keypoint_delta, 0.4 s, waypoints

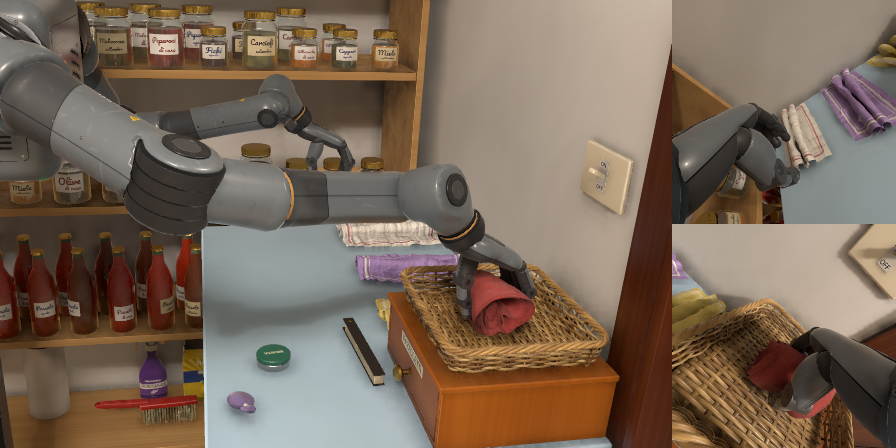R 242 487 948, 3 100 0, 95 -3 32, 43, tips 16 17 124, 26 76 125, 6 76 125, -15 76 121. L 6 479 1520, 8 100 1, -95 8 -29, 42, tips 16 -17 123, 26 -75 125, 6 -76 125, -15 -76 121. Base. Camera 630, 1 36 93, 100 -4 0

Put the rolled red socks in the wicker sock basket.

R503499501491500497507501503t500494500i501506500m500506500r499506500 L500500500495500499504500501t500500501i500500500m500501500r500500500 B500500500
